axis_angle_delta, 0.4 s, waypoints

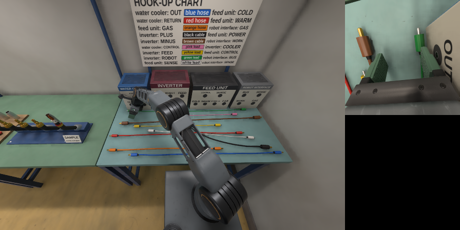R 554 426 30, -1 47 -88, 100 -1 -2, 69. Base. Camera 17 164 628, 65 -2 -76, -3 -100 0

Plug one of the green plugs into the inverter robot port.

position: -0.5 0.0 -1.0; rotation: 0.37 0.93 0.04 0.3; gripper: 2.9
base: 0.0 0.0 0.0
